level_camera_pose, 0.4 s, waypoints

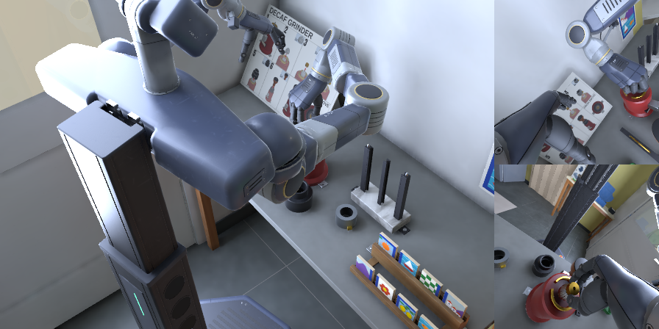R 86 1023 1130, 0 100 0, -84 0 -54, 18, tips 15 27 125, 24 61 126, 6 59 126, -10 40 66, -21 39 59. L -30 888 1281, 0 100 0, -97 0 -26, 96, tips 15 12 123, 21 -106 124, 4 -106 125, -13 -107 122, -28 -104 102. Base. Camera 1981, -6 72 69, 100 8 0
R521756532500600500416500446018t500500500i500500500m500500500r500500500l500500500 L492722570500600500403500474096t500500500i500500500m500500500r500500500l500500500 B500500500

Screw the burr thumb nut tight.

R522756533500600500405500532002t502516495i498489496m500492496r500500496l501500496 L493722570500600500403500474096
